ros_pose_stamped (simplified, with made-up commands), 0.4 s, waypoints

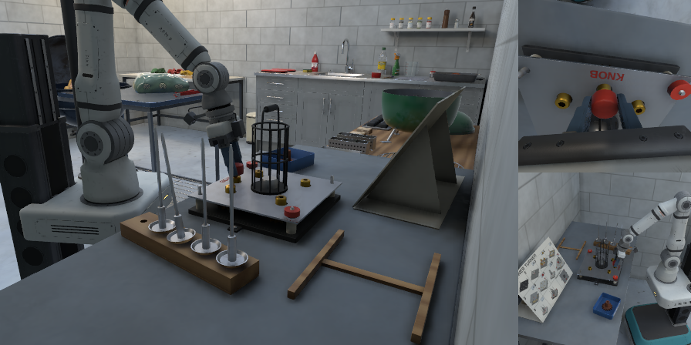R 419 -62 68, 26 -5 -96, 19 98 0, 36. Base. Camera 565 -950 356, -9 94 -31, 99 10 1
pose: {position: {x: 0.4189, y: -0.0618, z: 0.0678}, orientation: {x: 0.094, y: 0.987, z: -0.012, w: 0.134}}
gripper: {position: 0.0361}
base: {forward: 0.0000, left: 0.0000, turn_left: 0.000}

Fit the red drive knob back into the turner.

pose: {position: {x: 0.4190, y: -0.0619, z: 0.0677}, orientation: {x: 0.093, y: 0.987, z: -0.012, w: 0.134}}
gripper: {position: 0.0499}
